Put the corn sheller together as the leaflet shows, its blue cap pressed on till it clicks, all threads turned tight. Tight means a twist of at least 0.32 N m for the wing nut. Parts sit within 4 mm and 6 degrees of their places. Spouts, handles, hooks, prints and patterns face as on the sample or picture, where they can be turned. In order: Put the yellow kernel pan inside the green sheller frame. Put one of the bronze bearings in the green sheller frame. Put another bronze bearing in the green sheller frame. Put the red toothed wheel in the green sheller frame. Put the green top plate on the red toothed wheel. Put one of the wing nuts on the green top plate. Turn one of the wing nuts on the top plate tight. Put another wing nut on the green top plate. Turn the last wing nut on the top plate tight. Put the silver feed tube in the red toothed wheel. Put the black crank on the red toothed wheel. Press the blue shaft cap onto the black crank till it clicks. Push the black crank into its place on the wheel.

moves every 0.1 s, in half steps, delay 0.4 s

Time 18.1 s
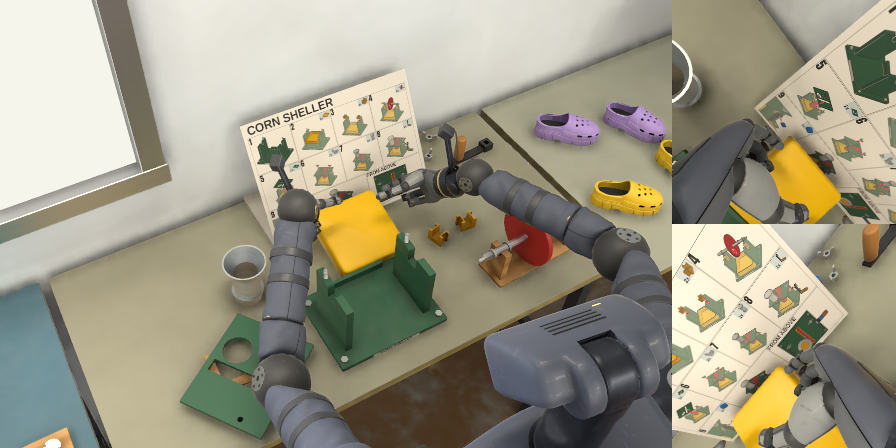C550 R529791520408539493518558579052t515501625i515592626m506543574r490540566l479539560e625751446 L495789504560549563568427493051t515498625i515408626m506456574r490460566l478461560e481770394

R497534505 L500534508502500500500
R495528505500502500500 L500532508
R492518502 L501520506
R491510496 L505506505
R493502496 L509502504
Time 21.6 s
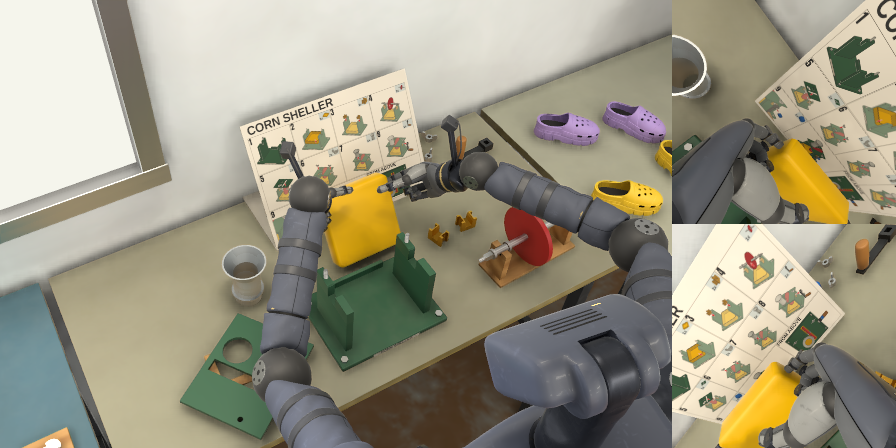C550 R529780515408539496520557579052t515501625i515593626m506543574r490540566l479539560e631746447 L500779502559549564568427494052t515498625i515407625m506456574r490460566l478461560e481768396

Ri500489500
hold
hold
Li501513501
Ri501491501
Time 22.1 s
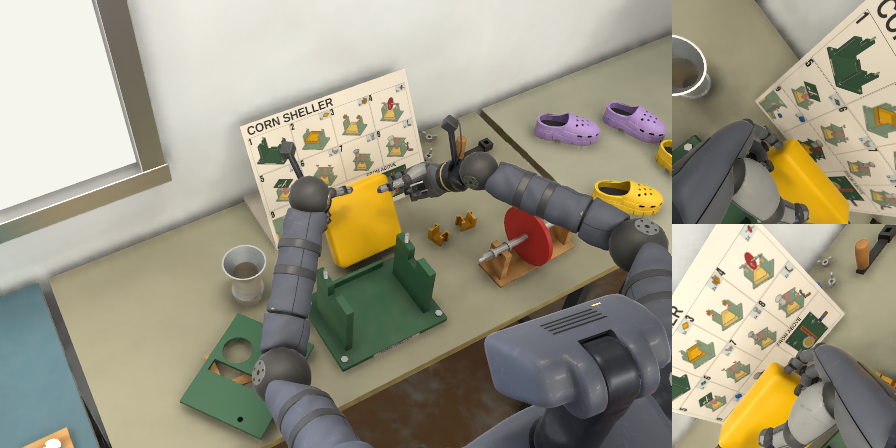C550 R529780515408539496520557579051t515501625i516591625m506543574r490540566l479539560e631746447 L500779502559549564568427494051t515498625i515407625m506456574r490460566l478461560e481767396

hold
hold
R489498490 L511496502
R492496485i501491502 L514494497
R495492481 L517490492
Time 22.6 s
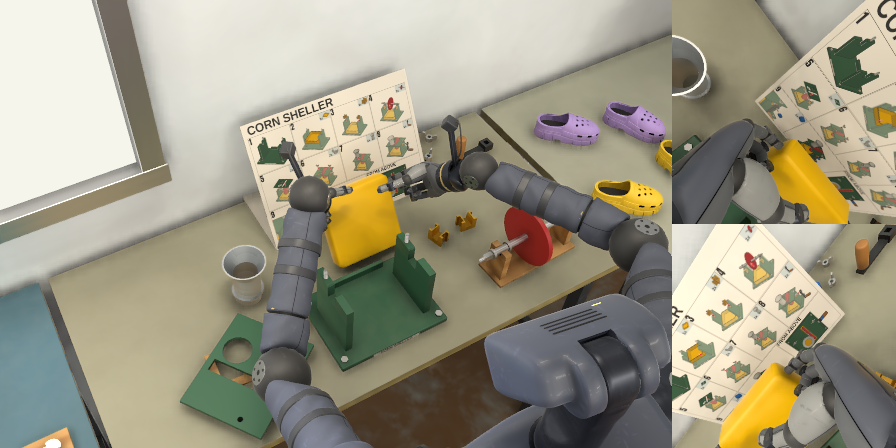C550 R529780515408539495520557579052t515501625i515592625m506543574r490540566l479539560e631746447 L500779502559549564568427494051t515498625i515407625m506456574r490460566l478461560e481767396

R501486471 L522486482
R506484464i500488501e530488497 L528484472
R508482459i500487501e532488496 L529484468
R510482456e535490493 L529484466
R508488457i501487501 L529486468
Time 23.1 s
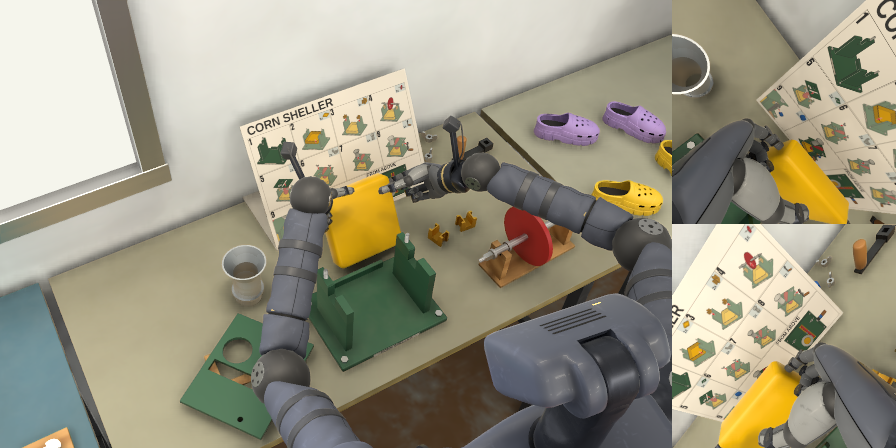C550 R530779514408539496521557579053t515501625i515594626m506543574r490540566l479539560e633745447 L501777501559549564568427494051t515498625i515408625m506456574r490460566l478461560e481768395

R508490459 L530492470
R506490459 L528492471i501511501
R506492459 L528494471
R505494462 L526494473e495510489
R504494464i501487501 L525496475i501511501
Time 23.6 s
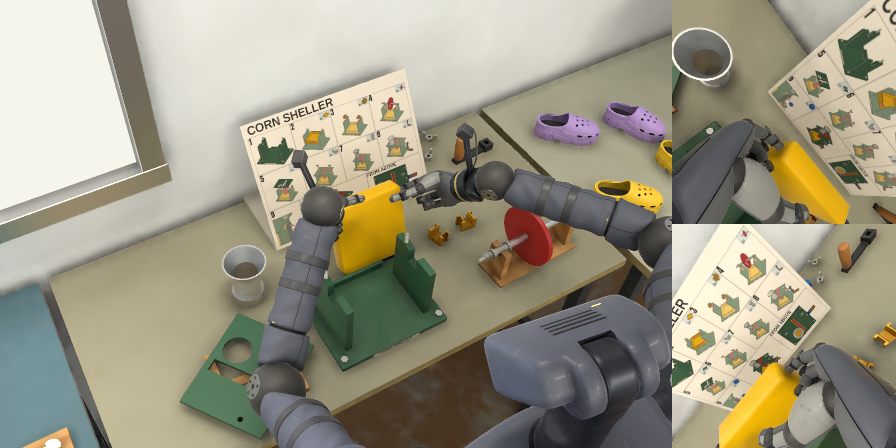C550 R535776505408539496521557579052t515501625i515593625m506543574r490540566l479539560e642743445 L506774491559549564568427494051t515498625i515408625m506456574r490460566l478461560e479772392

R502496467i501487500 L523498478
R501498469 L522498480
R501498471i501487500 L522498480i500511500
R501498471 L522498480
R500498473 L520500483
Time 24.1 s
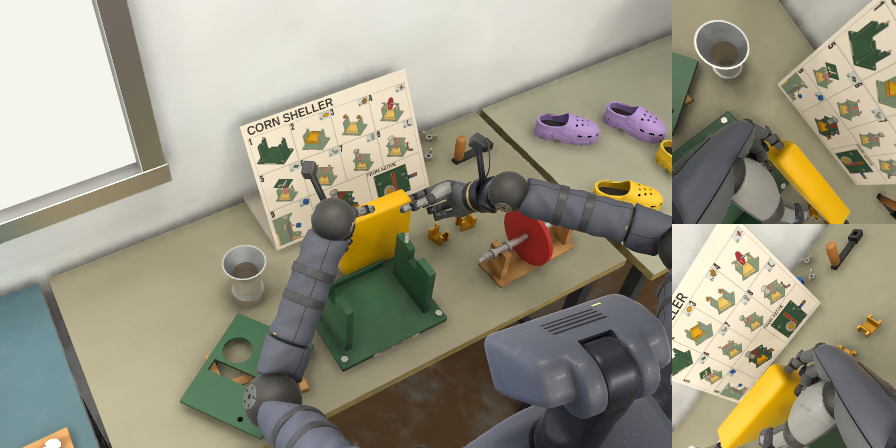C550 R540775497408539496521557579052t515501625i515593626m506543574r490540566l479539560e650742443 L511773484559549564568427494051t515498625i516408626m506456574r490460566l478461560e477775389

R497500478i501489501 L518498489i500511501
R494500485 L513498495
Ri501490501
R489498490 L509500502
Ri500490501 Li501512501
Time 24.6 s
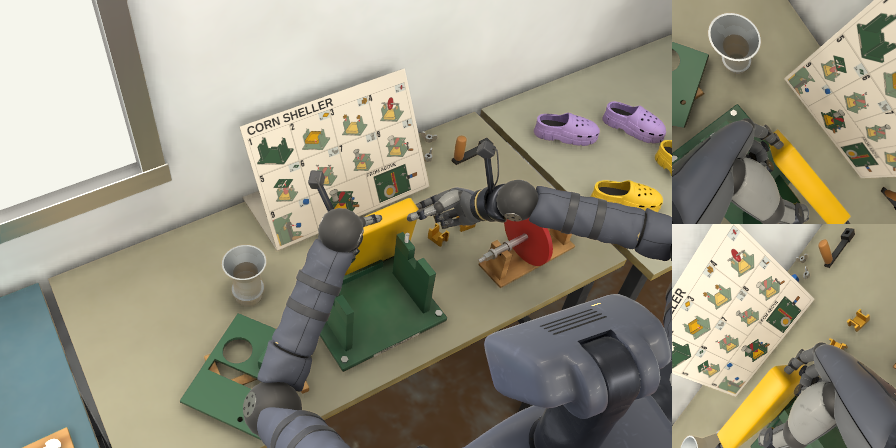C550 R543775491408539496521557579051t515501625i515591625m506543574r490540566l479539560e655742441 L514773478559549564568427494051t515498625i515408625m506456574r490460566l478461560e477778387

L509498502
R490490492e497486503 L509490502e500492502
R490478492e497474503 L509478502e500480502
R490472492i501489502e496474501 L509472502i501513502e502474500
R489478490e496484501 L509480502e504482499
Re498496500
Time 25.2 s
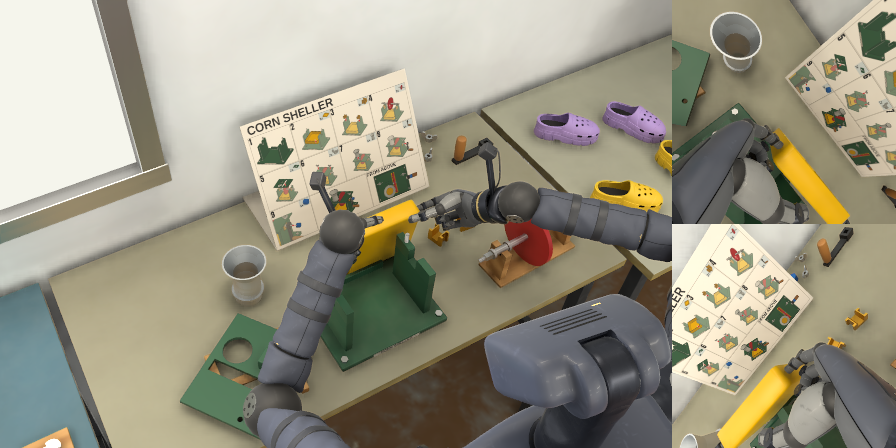C550 R543775491408539496521557579052t515501625i515592625m506543574r490540566l479539560e656742441 L514773478559549564568427494051t515498625i515407625m506456574r490460566l478461560e477778386

Ri501487501 L509500502
R488500495i501486501
hold
Ri501486501 Li500513500
R489494490 L511494502
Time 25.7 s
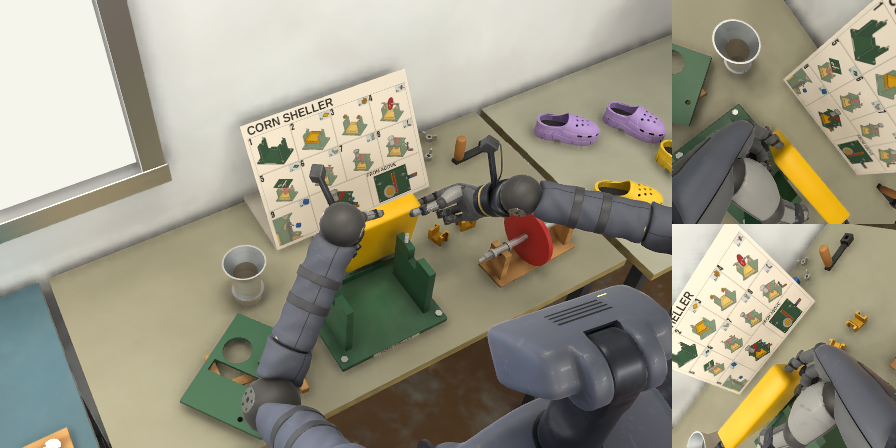C550 R543770490408539496521557579053t515501625i515594626m506543574r490540566l479539560e656737441 L514768478559549564568427494051t515498625i515407626m506456574r490460566l478461560e477774386

R489488490e496490501 L509488502e502492501
R487476491i501487500e496478501 L509478502e502480501
R487464491e496468501 L511466502i501511501e502468501
R487456491i501487500e496462501 L511456502e505462503
R489448490e496458501 L511448502e505456505
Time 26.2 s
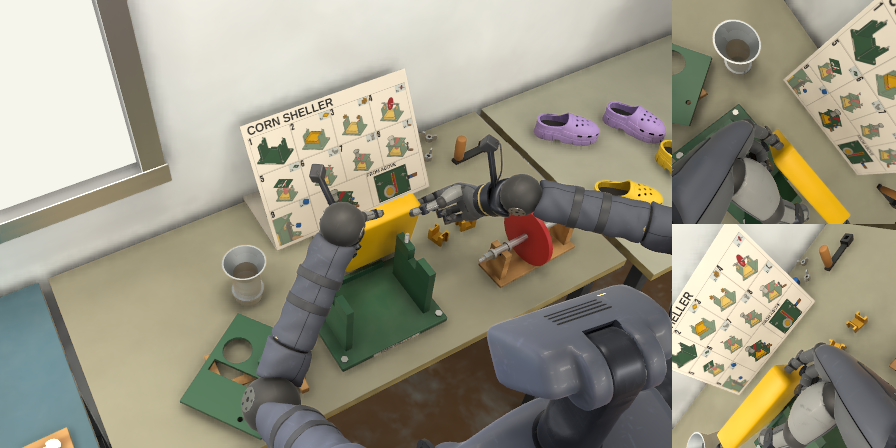C550 R543770491408539496521557579052t515501625i515593626m506543574r490540566l479539560e656737441 L514768478559550564568427494051t515498625i515409625m506456574r490460566l478461560e477774387

R490446492e496456501 L511446503e503454505
R488452493e496458501 L509452504i502511501e503458503
R488458493i501489501e496462501 L509458504e504462501
R487458491e496462501 L509460502e504462501
R487458491e496462501 L511462502e504464499
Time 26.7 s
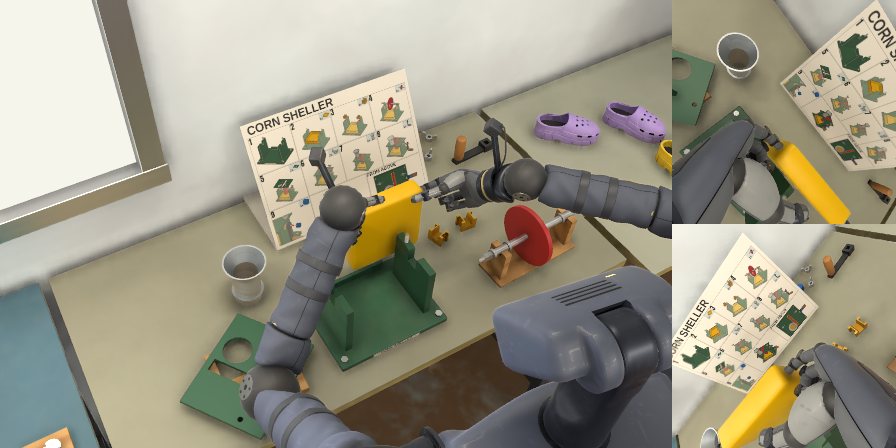C550 R543759491408539496521557579051t515501625i515591625m506543574r490540566l479539560e656728441 L514757477559550564568427494051t515498625i514408625m506456574r490460566l478461560e477764387

R490458492e496462501 L511460502e504462499
R490456492i501489502e496460501 L511456502e504460501
R490456492e496460501 L511456503e504460501
R488456493e496460501 L509458504e502460501
R488456493i501487501e496460501 L509458502e502462501
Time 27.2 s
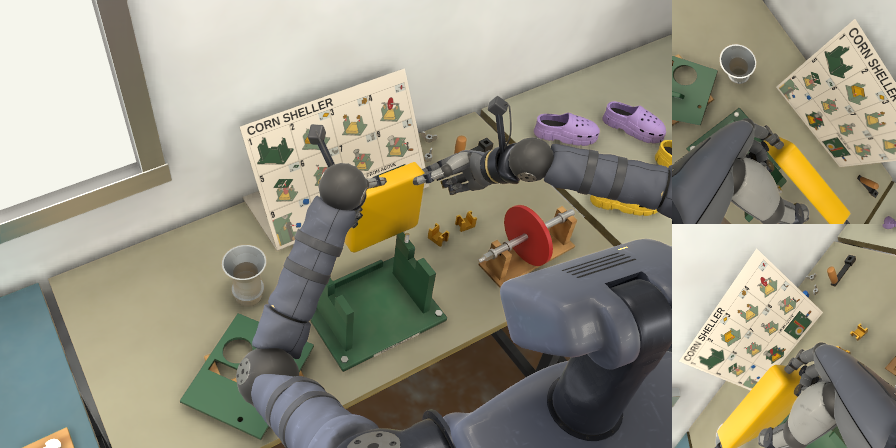C550 R543746491408539496521557579052t515501625i515592625m506543574r490540566l479539560e656714441 L514744477559550564568427494051t515498625i515408625m506456574r490460566l478461560e477750387

R488458493e496462501 L509460502e502464501
R489462490e496466501 L509464502i500512501e504466499
R489460490e496464501 L509460502e504462499
R490456492e496458501 L511456502e504460501
R490456492i501487500e496458501 L511456502e502460501
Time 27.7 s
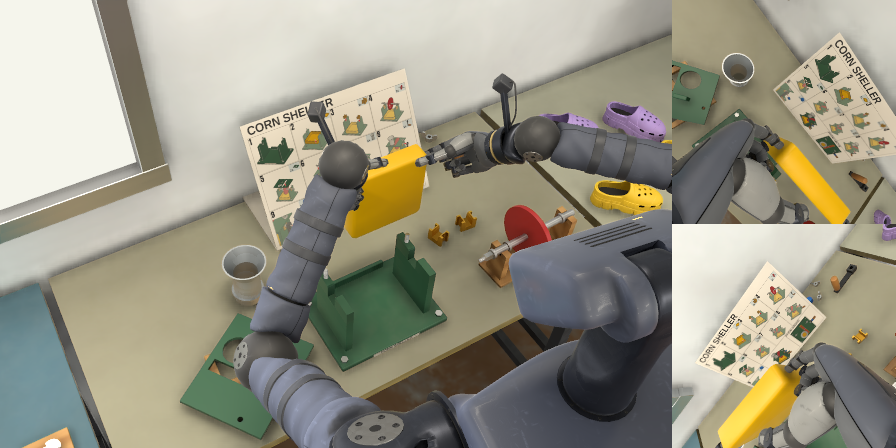C550 R543736491408539496521557579052t515501625i515593626m506543574r490540566l479539560e655705441 L514734478559550564568427494051t515498625i515408625m506456574r490460566l478461560e477741387

R490460492e496462501 L511460502i501512501e502462501
R488466493i501488500e496466501 L509468504e503466497
R488476493e496474501 L509478504e503476495
hold
hold
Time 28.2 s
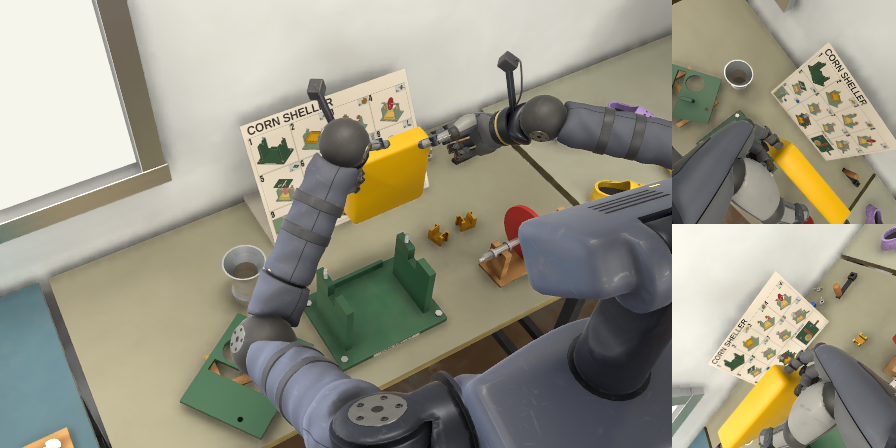C550 R543725491408539496521557579052t515501625i515592625m506543574r490540566l479539560e656694441 L514723477559550564568427494051t515498625i515407625m506456574r490460566l478461560e477730387

Ri501490501
hold
Li502512501
hold
R487496489496496501500 L510496498
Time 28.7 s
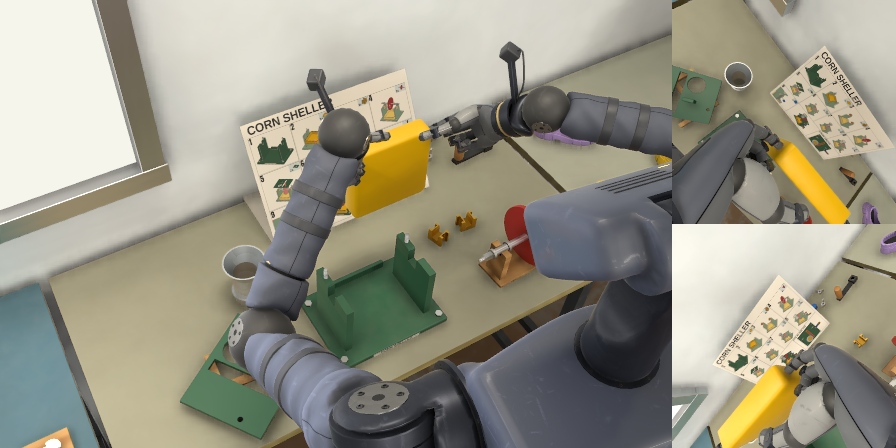C550 R543721491408539496521557579051t515501625i515591625m506543574r490540566l479539560e656688441 L514719478559550564568427494051t515498625i515407625m506456574r490460566l478461560e477725386

R486494485489496498500 L508498492
R482494478484496494500i501489502 L506502484
R479498464482496492500 L505506468
R477502450482496492500 L501508454
R477502440480496493500 L499510445i500512501
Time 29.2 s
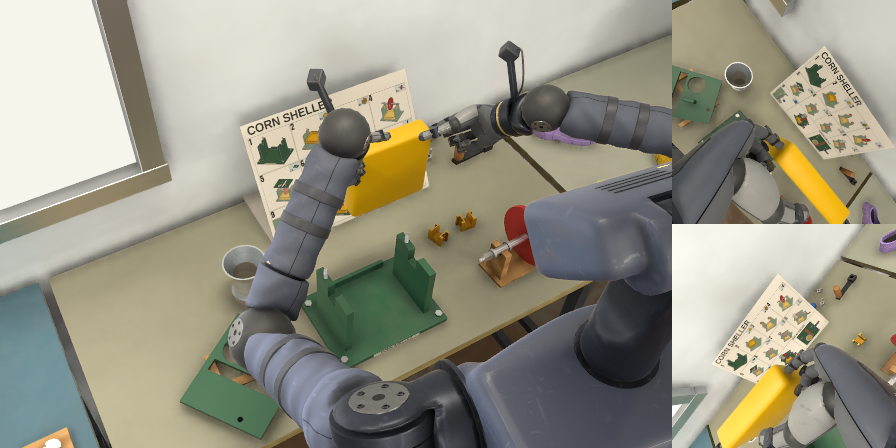C550 R543721490408540495521559578052t515501625i515592625m506543574r490540566l479539560e655688441 L514719477559550564568427494051t515498625i516407625m506456574r490460566l478461560e477725386

R478504435480496493500 L502512440
R480510435480496493500i501487501e483494506 L503516437
R483514438480496493500i501486501e483496506 L504520441i501513501
R486520442480496493500i501486500e485498506 L509524446
R490526449482496492500 L515530451
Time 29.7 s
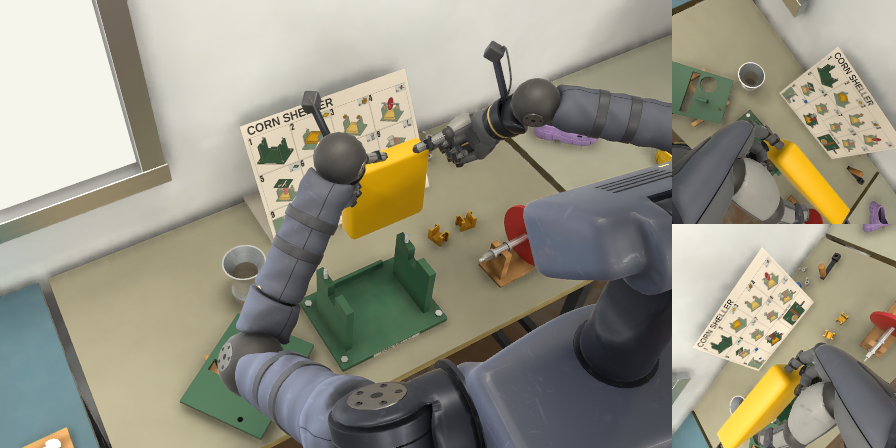C550 R540723478413547487528570566053t515501625i515594626m506543574r490540566l479539560e651685443 L512722464559549564568427494051t515498625i515407625m506456574r490460566l478461560e472731377

R495528454480496495500 L519532458
R498530457480498495500 L522534462
R499528461480498493500i501487501 L522534466
R498526466480496493500 L521530470e496516466
R494518477480496493500 L518520479
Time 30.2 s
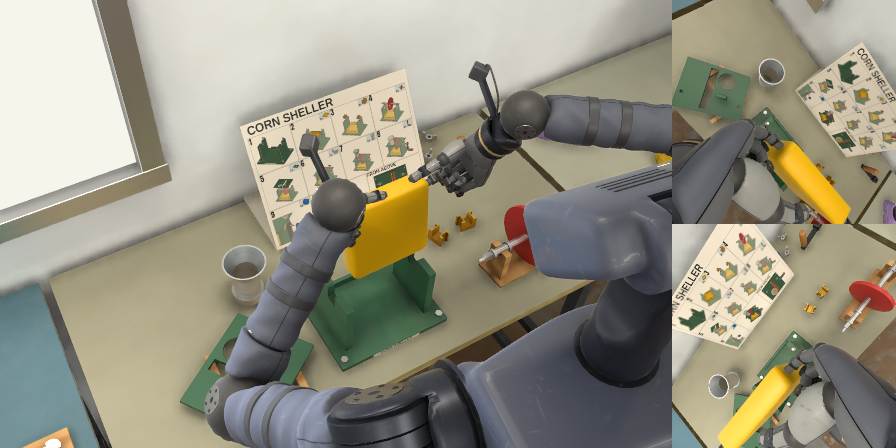C550 R539728467417552479534576555052t515501625i515592625m506543574r490540566l479539560e649684444 L512728450559549564568427494051t515498625i515407625m506456574r490460566l478461560e469737367

R490510486482498494500 L514510490
L512504499
hold
hold
hold
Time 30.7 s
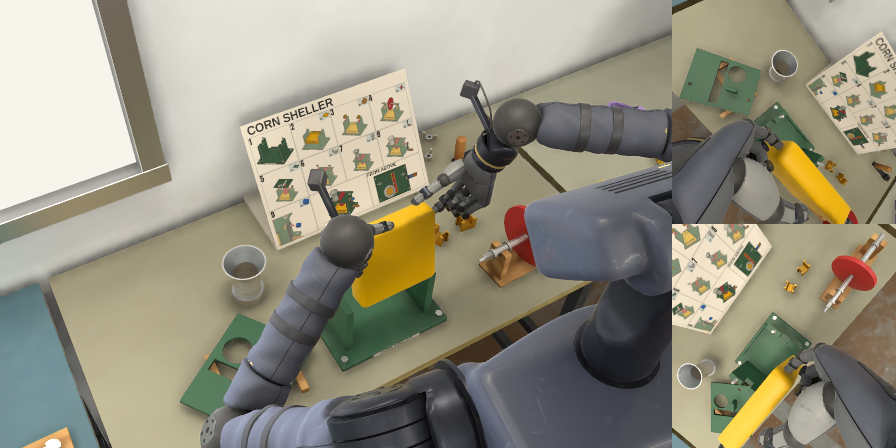C550 R541735460422555470541581542052t515501625i516592625m506543574r490540566l479539560e646686444 L515736442559550564568427494051t515498625i515407625m506456574r490460566l478461560e468741358

hold
hold
hold
R490498492497498505500
Ri500486502
R491502490499498506500 L510504500506502499500
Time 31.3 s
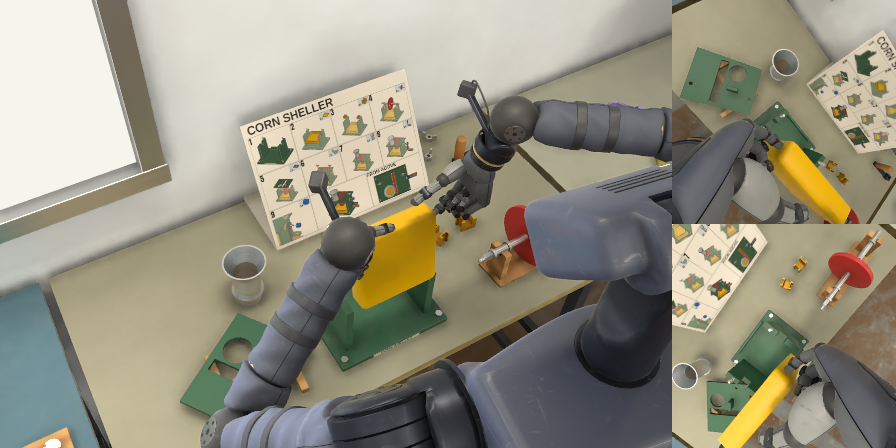C550 R541735460423556469543581540052t515501625i516593625m506543574r490540566l479539560e645686445 L515736442559550564568427494051t515498625i515407625m506456574r490460566l478461560e468742357

R493510487506498507500 L512512497511502502500
R496520483508498508500i500485501 L515522494513504503500
R497530480509498510500 L517532492516504504500
R499538478509498510500e515520492 L518540489516504504500i502514501
R499542478511498512500e518518491 L519544487516502504500i502514500
R498546476511498512500i502486500 L519548485517502504500
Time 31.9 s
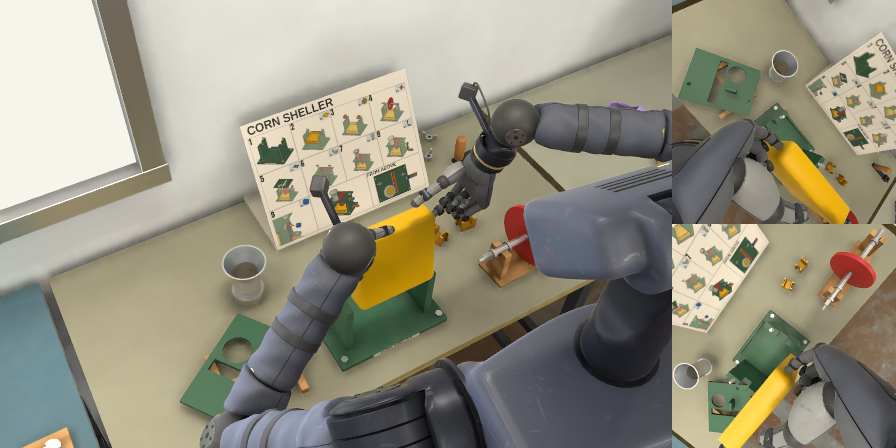C550 R541737459422555470541581542052t515501625i515593626m506543574r490540566l479539560e646687444 L515738441558549565569428492051t515498625i515407625m506456574r490460566l478461560e468742355

R500552473509498510500 L519554485517504504500
R500554473509498510500i502486500 L521558485516504504500
R500556473509496510500 L521560485516504504500i501512501e511510444
R500554473511496510500 L521556485516504504500e509508446
R498548476511498512500i501487501 L519550487515504502500e521512450
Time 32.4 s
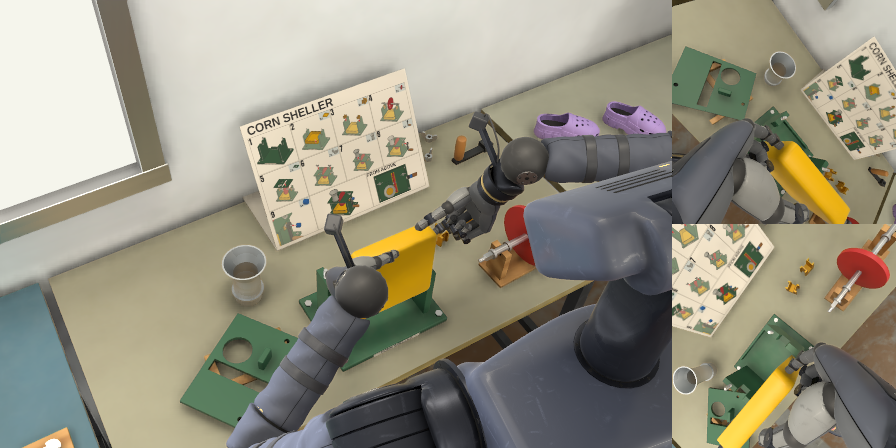C550 R543747456419554476537578551052t515501625i514592626m506543574r490540566l479539560e651692442 L517749438554544571574435484051t515498625i516409625m506456574r490460566l478461560e469747341

R498542476509498512500 L518546489515502502500e535518448
R497536478509498510500 L517538492516502504500i500512502e538518452
R495532481509496510500i501487501e509548477 L517534494516504506500e537516456
R494532483511496510500e511558470 L515534494516504504500e543516457
R494530485511498512500e511552470 L513532495516504504500e547514458
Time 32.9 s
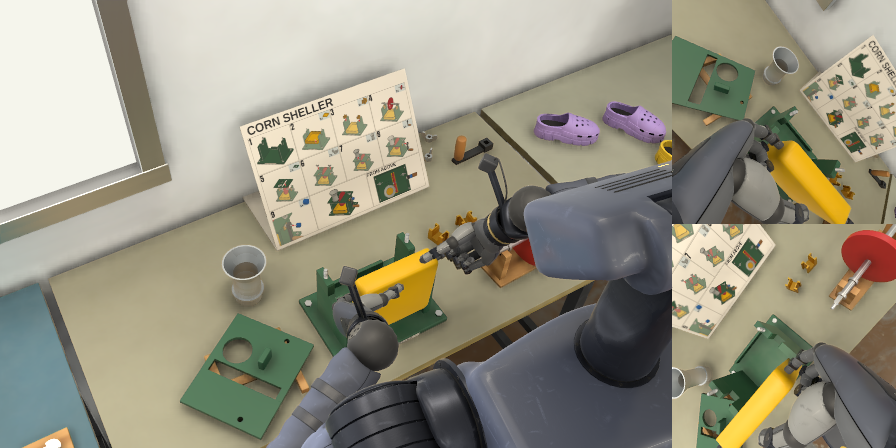C550 R546762452416551482532574559051t515501625i515591625m506543574r490540566l479539560e655701438 L519764434552539576578443475051t515498625i516408625m506456574r490460566l478461560e472750326

R494524485509498512500i501487501e510544473 L514526497516502504500i502515501e544512462
R493514487506498509500e505532480 L514516497513502503500e531508476
R491506490503498505500 L510506500e514504490
L509500504e504500499
Le501500504
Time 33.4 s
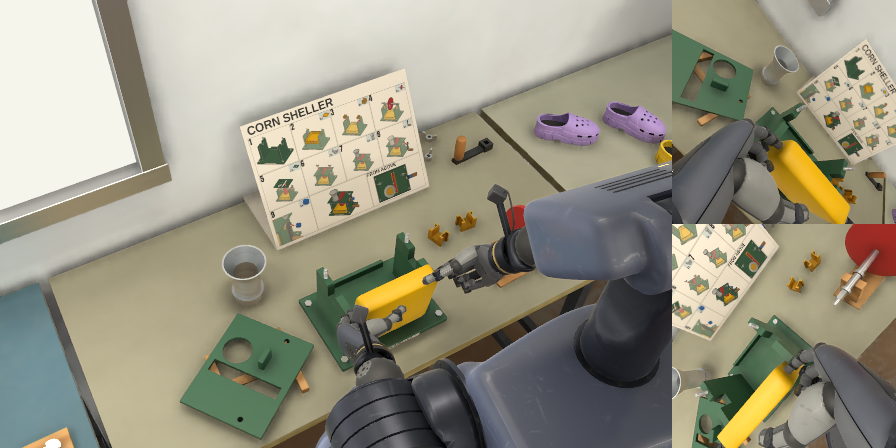C550 R547772449412547487527568568052t515501625i515592625m506543574r490540566l479539560e660715430 L521775431549532581582453468052t515498625i514407626m506456574r490460566l478461560e485755312

Ri501488501
hold
hold
R491498488 L512498499501504498500
R494500483497496503500e502508493 L515500494499504496500
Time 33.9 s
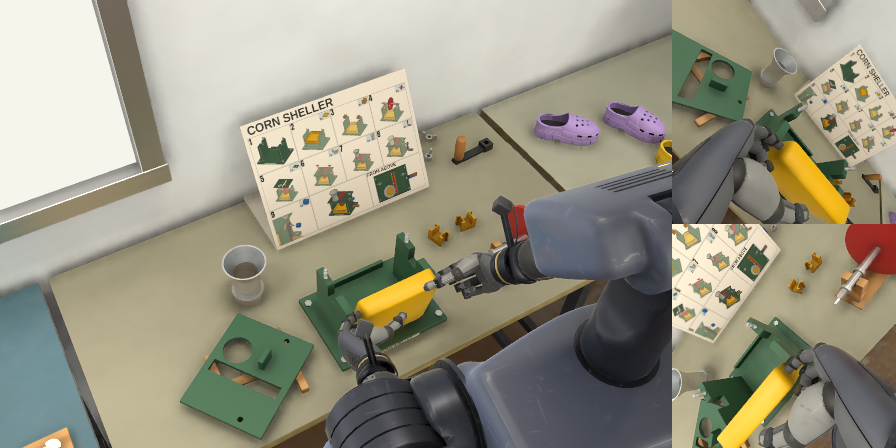C550 R547774448412546489526567570052t515501625i515592625m506543574r490540566l479539560e660716429 L521776431548530582583456467051t515498625i515408626m506456574r490460566l478461560e487755310

R498500476495496503500e509516485 L519500487
R503502468494496501500i500487501e511522479 L524502482499504496500
R504504466e513524476 L525504477497504495500i501512501
R504506466497496503500e511518479 L525506477497504495500
R504508464495496503500i500488501 L523508478i501512500
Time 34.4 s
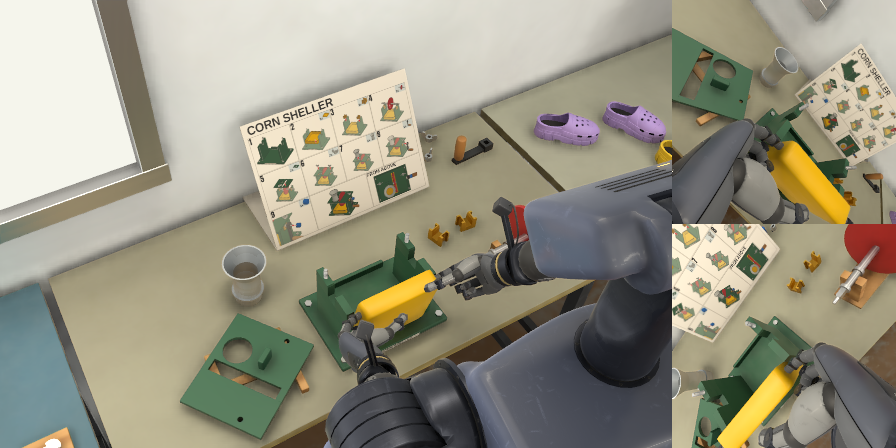C550 R548774448412546489526567570052t515501625i515592625m506543574r490540566l479539560e661717428 L522777430549530582583455467051t515498625i515408626m506456574r490460566l478461560e487755309

R504510464494498501500 L525510477499504494500
R505514462494498501500e510522475 L527512475497504495500i501511500e519500475
R506518459494496501500e513524470 L528514472497504495500e533500467
R508520457i501489501 L530518470i500510501e533496467
R506520459495496503500 L528520472499504494500e522494472
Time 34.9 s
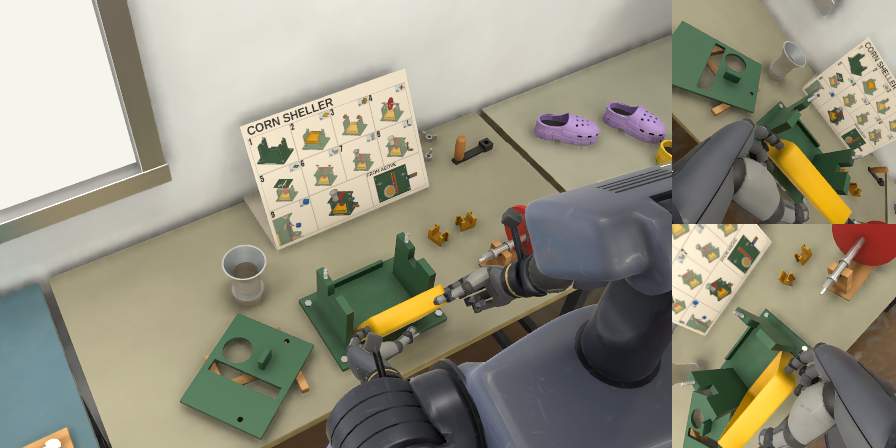C550 R552776440413547488527568568052t515501625i515592625m506543574r490540566l479539560e665721422 L526779422549532581582453469050t515498625i516409625m506456574r490460566l478461560e490754303

R507524461e511520470 L526522473497504495500e515494478
R506526464494498501500e510524467 L525524475497504495500e523494476
R504528464494498501500 L525528475e535494473
R504530466495496503500i501489501 L523530478499502494500e533494475
R500534475495496503500 L519534487497502495500
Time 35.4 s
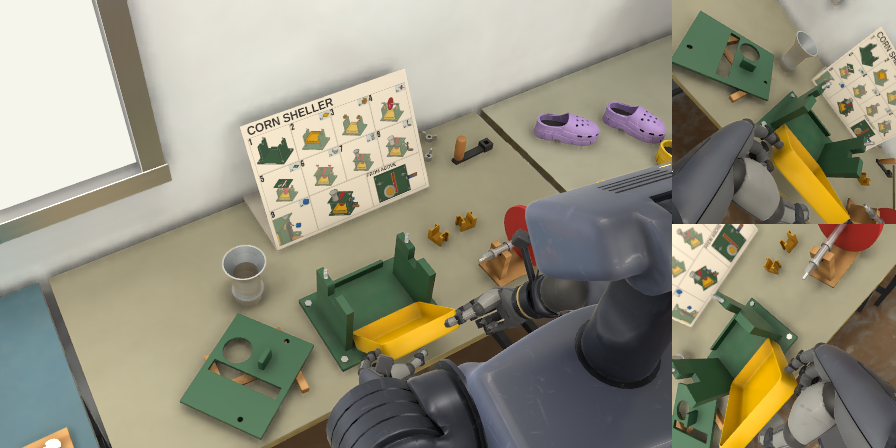C550 R557781431413548486528570566052t515501625i515592625m506543574r490540566l479539560e670726414 L531784414550534580581450470051t515498625i516407625m506456574r490460566l478461560e497752294

R493538487494498501500 L512538499497504495500
R485540499494498501500e484526485 L505538511497504495500i500513502
R479538507e481528488 L498536519
R477532514494498501500e476520502 L495532528499502494500
R474526521e470514513 L494526532497504495500
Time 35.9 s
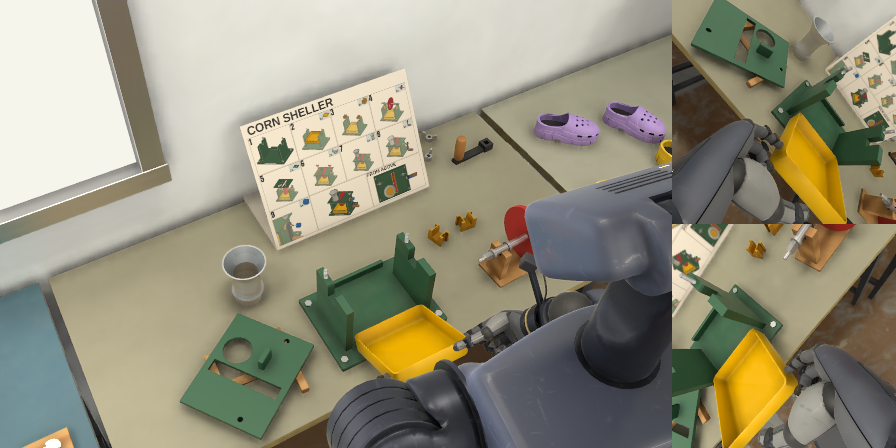C550 R560789425414549485529571564052t515501625i515592625m506543574r490540566l479539560e671729410 L534791408551536579580447472051t515498625i515407625m506456574r490460566l478461560e504751289

R470520528495496503500 L491518539497504495500
R468514530 L490514542
R466508531496498501500 L488508544497502495500i501513500
R466502531496498501500 L488502544
R464500531494498501500 L488500542497504495500i501512500e466508547
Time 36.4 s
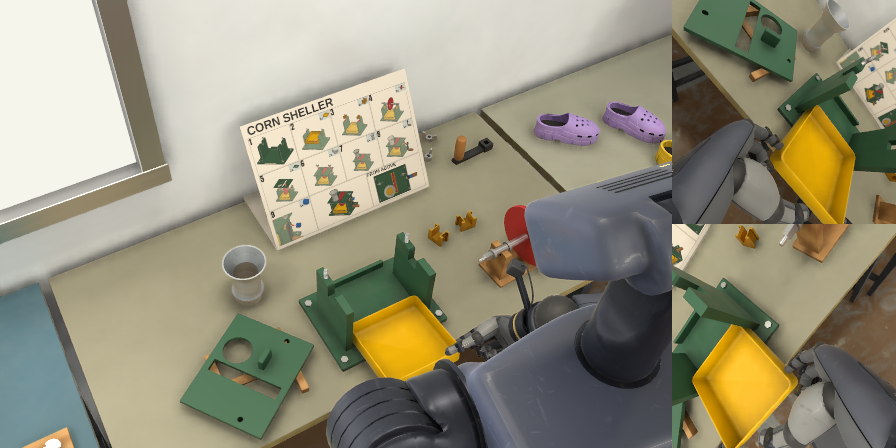C550 R558798430415550484530572562052t515501625i515592626m506543574r490540566l479539560e666733409 L532801412552537577579445474051t515498625i515408626m506456574r490460566l478461560e502754295

R464500531 L486500545e464506548
R468500528495498503500 L488498542499504494500
R471500524495498503500 L492498535497504495500i501511501
R474498519 L497496530
R477498514496496501500 L498496527499502496500
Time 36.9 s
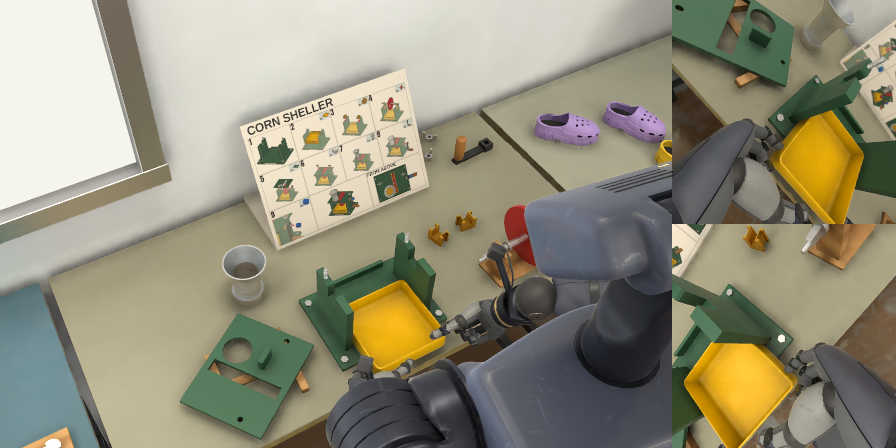C550 R552801440416551482532574560052t515501625i515592626m506543574r490540566l479539560e659734415 L526803422552539576578442476051t515498625i515409625m506456574r490460566l478461560e496757305

R478498512494496501500 L499498523499502494500
R480498509e481494517 L501496520499502494500
R482498502497498503500 L504498516i501511501
L508498508499504496500
hold
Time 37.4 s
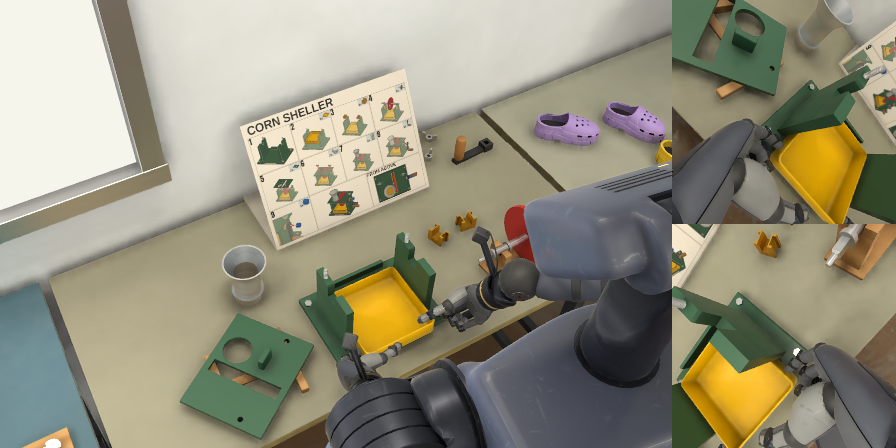C550 R548802448416551481532575558052t515501625i515592626m506543574r490540566l479539560e653734420 L521804430553541574577440478051t515498625i515408625m506456574r490460566l478461560e491757314

Ri501488500 L511496503
hold
Ri501489500
L509498504i501510501
R495500495 L504500499
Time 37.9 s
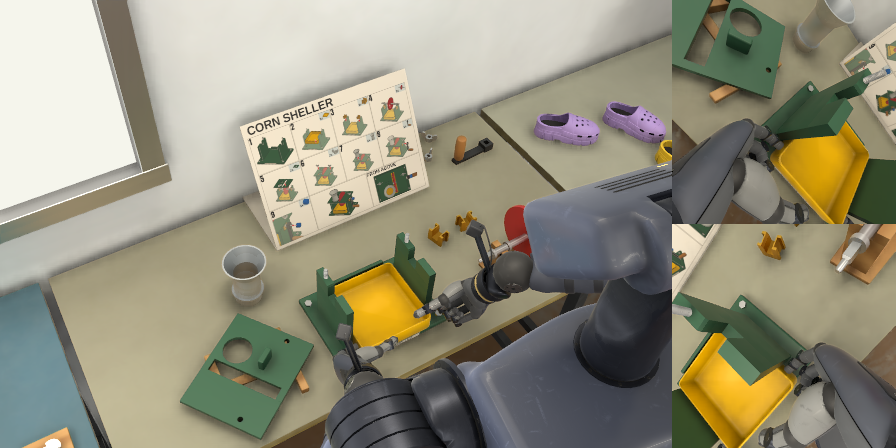C550 R546802451417552480533575557052t515501625i515592626m506543574r490540566l479539560e651733422 L520804433554542573576438479051t515498625i515408625m506456574r490460566l478461560e489757317

R501500498 L499500494
R510500498i500490501 L499502488
R515500492i500493501 L503502481e490494484
R518500481i500497501 L510500473i500503500e497494478
R518500471i500500501 L515498470i499500500e506496474
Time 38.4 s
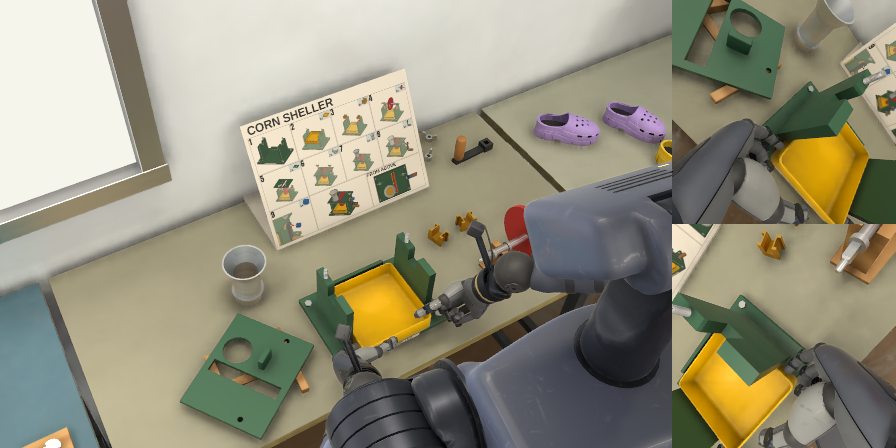C550 R547802451416551480532575557051t515501625i515590625m506543574r490540566l479539560e651733422 L520803432554542573576438479050t515498625i516410626m506456574r490460566l478461560e489757317

R513500468i500502501 L520500474i499498500e513500478
R505500468i500503500 L525500486i499496500e519504487
R490500476i500503500 L525500500i500497500e518506500
R478500487i500501499 L521498511i500499500e515506511
R474500496 L514500517e508506517
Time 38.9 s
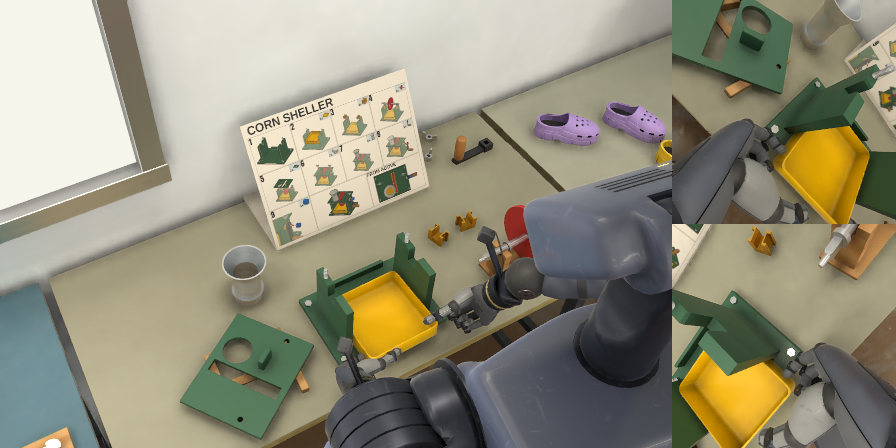C550 R551802446416550479531576557048t515501625i515585626m506543574r490540566l479539560e655732420 L522804426555541573575438478047t515498625i515415626m506456574r490460566l478461560e489756311

R474502502 L507502521
R475502508497498503500i501494501 L504504524i501507501
R478504510 L502504524i501508501
R477504508i501492502 L503502520i500510501
R480502503i501491502 L504502517i500510501
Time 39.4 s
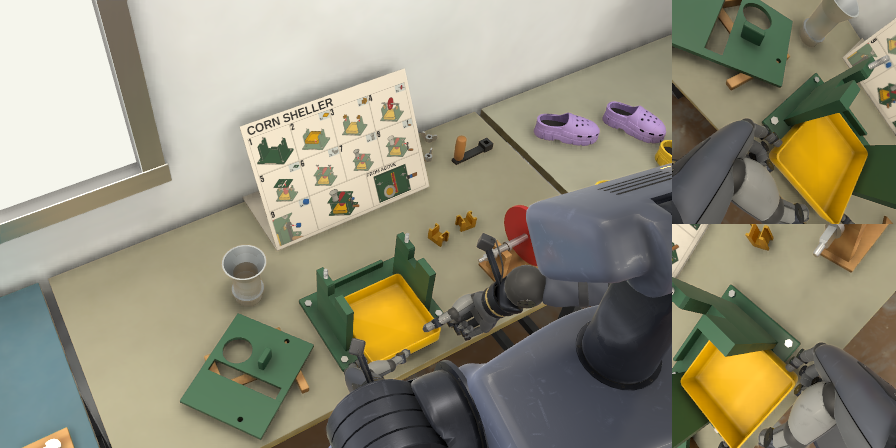C550 R550801443417552480533575557054t515501625i514596624m506543574r490540566l479539560e655733419 L525803426554542573576439479053t515498625i515403625m506456574r490460566l478461560e492757311

R483502498 Li500511502
Ri501490502 Li500511502
Ri502490502 Li500512502
Ri502489502 Li500513502
R484504494i502488501 L511502510
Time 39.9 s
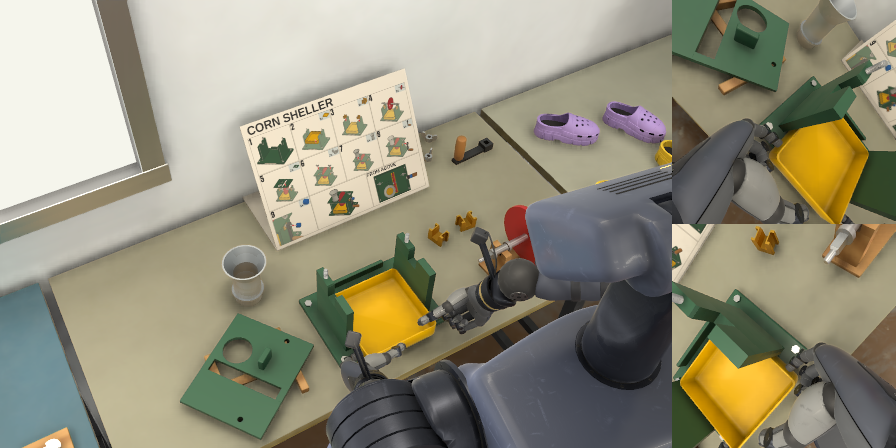C550 R548801447417552481533575557054t515501625i514596625m506543574r490540566l479539560e653734420 L523803429553542573577439480053t515498625i515404624m506456574r490460566l478461560e492758314

R484504500 L507502513i501514502
R481502507i501488501 L502502518
R480500511 L497502521i501514501
R485500514i501488502 L491500521
R498500515 L485500508
R511500512i500490501 L480498495
R519500512 L481498488e473488490
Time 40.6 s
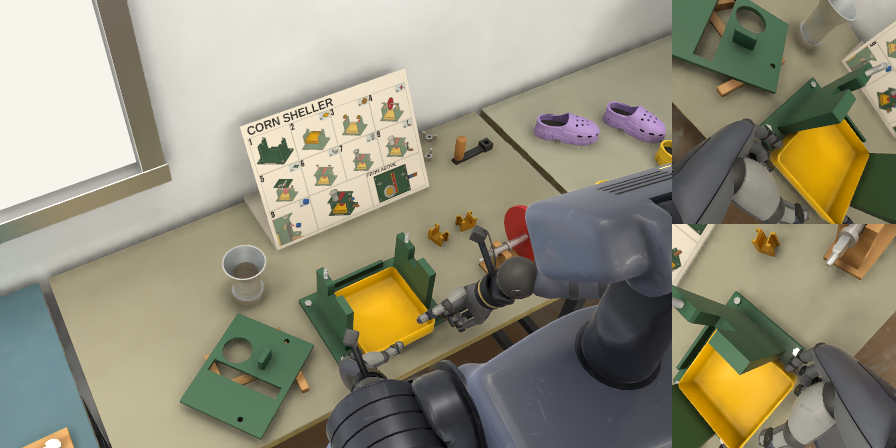C550 R547802449417552480533575557053t515501625i515594625m506543574r490540566l479539560e651733421 L522804431553542573576439480051t515498625i515407625m506456574r490460566l478461560e491758316

R521500511i500498500 L481498488i501501500e475488492
R515500509i499507499 L486500493i500492500e486492495
Ri499509499 Li499490499e495498497
Ri499508499 Li499491499
hold
